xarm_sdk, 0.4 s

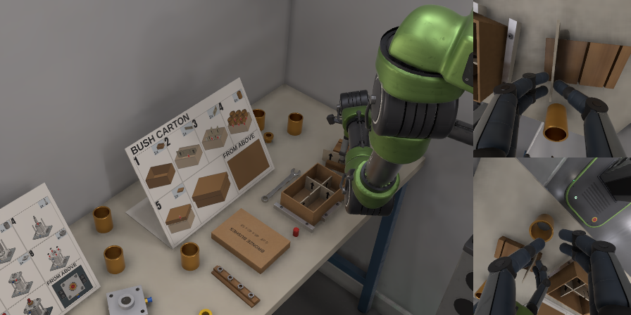R 294 -224 106, 4 -4 -100, -75 65 -5, 20, tips 0 -19 145, 12 18 147, -12 18 147. L 401 -197 53, -2 9 -100, 28 -96 -9, 6, tips 0 11 146, 12 -13 146, -12 -13 146. Base. Camera -241 997 1249, 50 -54 -68, -73 -69 2
right.set_servo_cartesian([293.6, -224.2, 105.9, -176.9, -0.1, -130.9])
right.set_gripper_position(135)
right.move_thumb(0.0, -19.1, 145.1)
right.move_index(11.5, 18.0, 146.5)
right.move_middle(-11.5, 17.9, 146.6)
left.set_servo_cartesian([400.7, -197.2, 53.5, -174.8, -0.1, 16.5])
left.set_gripper_position(42)
left.move_thumb(0.0, 10.5, 145.6)
left.move_index(11.5, -12.9, 146.4)
left.move_middle(-11.5, -12.6, 146.4)
base.move(0.0, 0.0, 0.0)

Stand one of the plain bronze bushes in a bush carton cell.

right.set_servo_cartesian([293.5, -224.1, 106.0, -176.9, -0.1, -130.9])
right.set_gripper_position(137)
right.move_thumb(0.0, -19.2, 145.1)
right.move_index(11.5, 18.3, 146.5)
right.move_middle(-11.5, 17.9, 146.5)
left.set_servo_cartesian([400.8, -197.1, 52.4, -175.0, -0.2, 16.5])
left.set_gripper_position(0)
left.move_thumb(0.0, 8.0, 144.6)
left.move_index(11.5, -5.8, 146.4)
left.move_middle(-11.5, -8.5, 146.5)
base.move(0.1, -0.1, 0.0)
